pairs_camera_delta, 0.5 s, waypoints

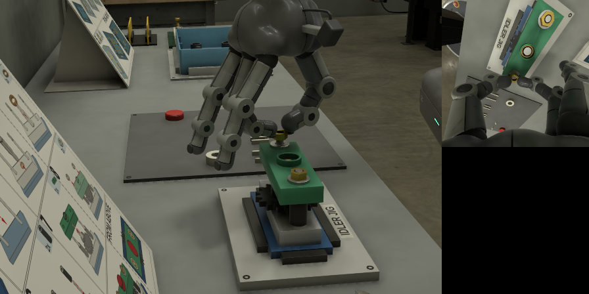R 72 -19 779, 3 94 35, -87 20 -45, 9, tips 0 -19 158, 30 95 176, 0 13 160, -30 99 175. Camera 1231, -2 -94 -35

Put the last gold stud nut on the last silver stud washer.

position x=+0 y=+0 z=+3 rotation rx=+1.2 ry=+46.1 rz=+17.3 grip=-9 thumb thumb_x=+0 thumb_y=+5 thumb_z=-2 index index_x=+0 index_y=+0 index_z=+0 middle middle_x=+0 middle_y=-8 middle_z=-4 ring ring_x=+0 ring_y=+0 ring_z=+0
